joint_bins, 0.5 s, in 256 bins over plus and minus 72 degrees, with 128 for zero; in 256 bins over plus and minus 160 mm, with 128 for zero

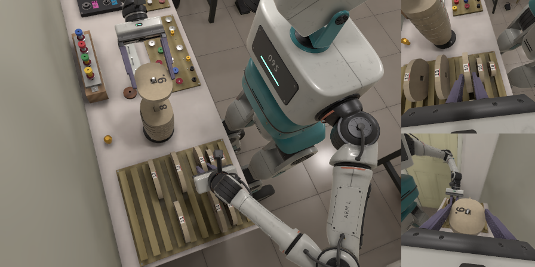R joints 117 70 -121 109 -20 50 -79, 431 -132 319, 6 90 -43, 100 -7 0, 100. L joints 73 56 -100 120 -94 48 145, 348 100 57, -3 -50 -86, -100 7 0, 25. Torso joints 364. Base. Camera 553 338 1057, -23 -33 -92, -92 39 8

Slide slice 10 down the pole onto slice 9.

106 124 123 124 135 117 100 190 127 127 128 127 127 128 129 25 127 128 128 128
